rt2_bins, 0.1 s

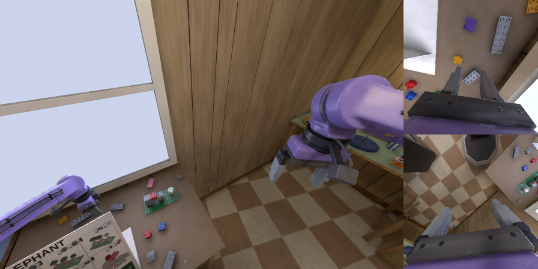R 373 -201 489, 0 0 -100, 0 100 0, 94. L 360 556 108, 1 -1 -100, 68 73 0, 43. Base. Camera 135 12 794, 78 10 -61, 13 -99 0

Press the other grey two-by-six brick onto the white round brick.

0 128 128 128 128 128 128 0 125 147 122 128 128 132 138 128 128 128
